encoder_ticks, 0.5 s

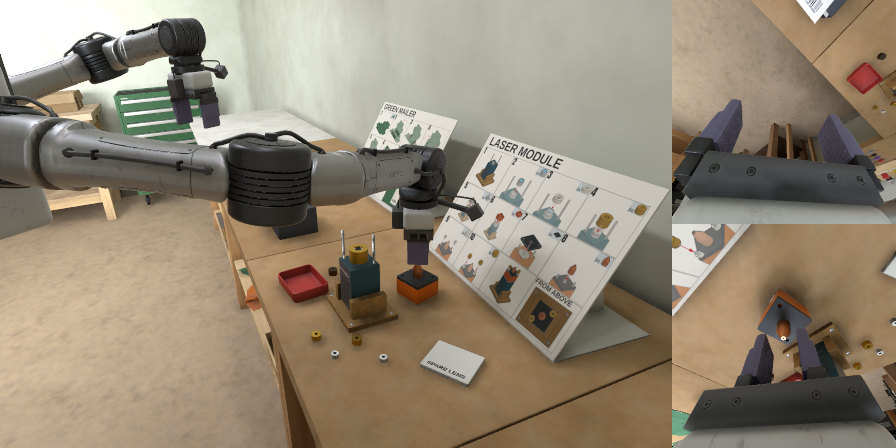R joints 73 66 -83 66 87 -79 -120, 534 -596 96, 0 0 -100, -87 -50 0, 32. L joints 103 6 -85 94 103 -96 89, 441 -80 330, 0 0 -100, 0 -100 0, 94. Torso joints 361. Base. Camera -128 -963 495, 69 60 -40, 63 -77 -6
2883,2797,1099,2796,3041,1144,679,32,3216,2116,1084,3116,3221,960,3062,94,361,0,0,2048

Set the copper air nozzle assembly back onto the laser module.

2868,2792,1098,2789,3040,1161,678,32,3216,2116,1084,3116,3221,960,3063,94,361,0,0,2048
